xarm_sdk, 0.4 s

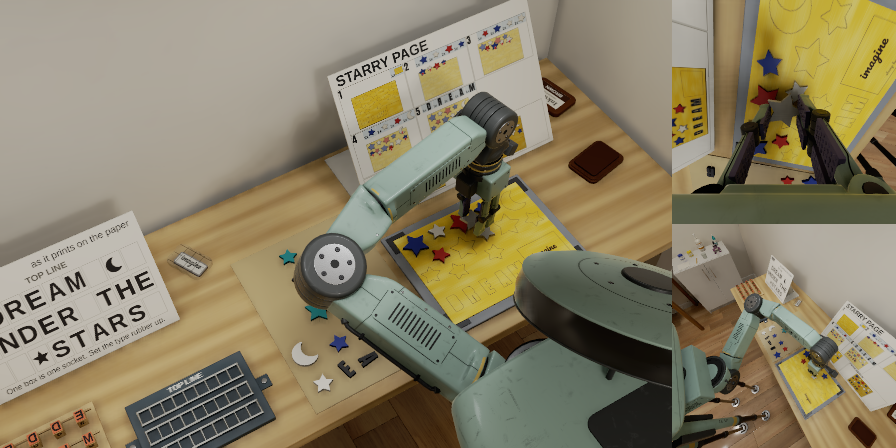R 622 -165 914, 0 1 -100, -96 -26 0, 33. Base. Camera -101 448 2147, 54 -25 -80, -48 -88 -5
arm.set_servo_cartesian([621.9, -164.6, 914.4, -179.9, 0.5, -74.7])
arm.set_gripper_position(236)
base.move(0.0, 0.0, 0.0)

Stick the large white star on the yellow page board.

arm.set_servo_cartesian([604.3, -224.3, 900.6, -179.8, 0.0, -76.0])
arm.set_gripper_position(197)
